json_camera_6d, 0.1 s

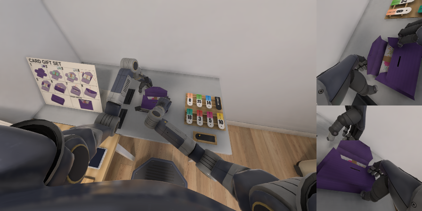R 25 7 722, 11 26 96, 36 -91 21, 61, tips 15 9 124, 21 85 126, 4 85 125, -12 85 121, -27 87 109. L -92 -101 753, -18 68 71, -66 45 -60, 61, tips 15 -9 124, 21 -86 125, 4 -84 125, -12 -85 122, -28 -87 109. Base. Head 10 57. Camera 643, 0 -54 -84
{"right": {"position": [0.025, 0.007, 0.722], "rotation": [-0.929, -0.319, 0.190, 0.355, -0.912, 0.207], "gripper": 0.061, "thumb": [0.015, 0.009, 0.124], "index": [0.021, 0.085, 0.126], "middle": [0.004, 0.085, 0.125], "ring": [-0.012, 0.085, 0.121], "little": [-0.027, 0.087, 0.109]}, "left": {"position": [-0.092, -0.101, 0.753], "rotation": [0.729, 0.576, -0.370, -0.662, 0.453, -0.597], "gripper": 0.061, "thumb": [0.015, -0.009, 0.124], "index": [0.021, -0.086, 0.125], "middle": [0.004, -0.084, 0.125], "ring": [-0.012, -0.085, 0.122], "little": [-0.028, -0.087, 0.109]}, "base": [0.000, 0.000, 0.000], "head": [0.175, 0.996]}

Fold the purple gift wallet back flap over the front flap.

{"right": {"position": [0.025, 0.009, 0.723], "rotation": [-0.929, -0.319, 0.189, 0.356, -0.910, 0.211], "gripper": 0.059, "thumb": [0.016, 0.010, 0.125], "index": [0.021, 0.085, 0.126], "middle": [0.005, 0.084, 0.125], "ring": [-0.012, 0.085, 0.121], "little": [-0.027, 0.087, 0.109]}, "left": {"position": [-0.095, -0.100, 0.751], "rotation": [0.653, 0.638, -0.408, -0.750, 0.471, -0.465], "gripper": 0.060, "thumb": [0.015, -0.009, 0.124], "index": [0.021, -0.084, 0.125], "middle": [0.005, -0.084, 0.125], "ring": [-0.012, -0.086, 0.122], "little": [-0.027, -0.087, 0.109]}, "base": [0.000, 0.000, 0.000], "head": [0.175, 0.996]}
